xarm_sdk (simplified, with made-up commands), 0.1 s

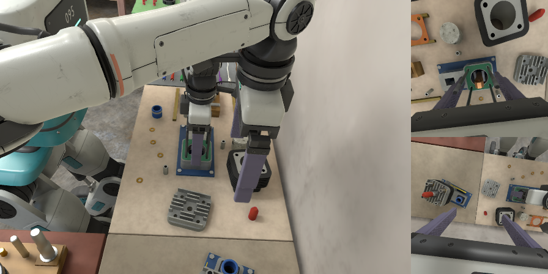R 500 -280 256, 0 0 -100, 0 100 0, 128. L 430 -65 52, 0 0 -100, 1 -100 0, 85. Base. Camera 417 -621 644, 4 71 -70, 100 2 8
right.set_servo_cartesian([499.9, -280.3, 256.0, 180.0, 0.0, 180.0])
right.set_gripper_position(850)
left.set_servo_cartesian([430.3, -64.8, 52.1, -180.0, -0.2, 0.7])
left.set_gripper_position(566)
base.move(0.0, 0.0, 0.0)

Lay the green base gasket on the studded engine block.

right.set_servo_cartesian([500.1, -280.1, 256.3, 180.0, 0.0, 180.0])
left.set_servo_cartesian([430.3, -64.8, 55.1, -179.9, -0.2, 0.7])
